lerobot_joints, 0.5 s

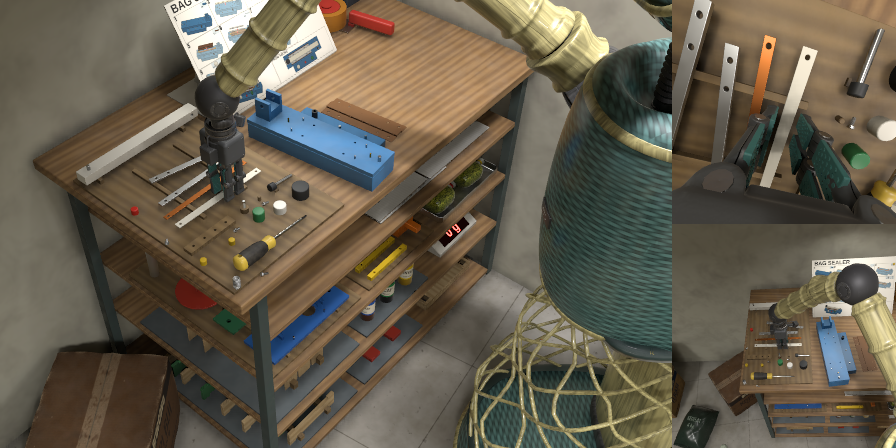R joints 131 10 6 93 -18 -39 -37, 810 -253 33, 0 0 -100, -75 67 0, 27. Torso joints 578. Base. Camera 601 1130 1276, -1 -71 -70, -100 1 0
{"j1.pos": 130.9, "j2.pos": 9.5, "j3.pos": 6.5, "j4.pos": 93.1, "j5.pos": -18.1, "j6.pos": -39.4, "j7.pos": -37.0, "grip.pos": 25, "t1.pos": 577.6, "forward.pos": 0.0, "left.pos": 0.0, "turn_left.pos": 0.0}

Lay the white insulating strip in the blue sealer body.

{"j1.pos": 130.7, "j2.pos": 9.5, "j3.pos": 6.5, "j4.pos": 93.1, "j5.pos": -18.1, "j6.pos": -39.2, "j7.pos": -37.0, "grip.pos": 8, "t1.pos": 577.5, "forward.pos": 0.0, "left.pos": 0.0, "turn_left.pos": 0.0}
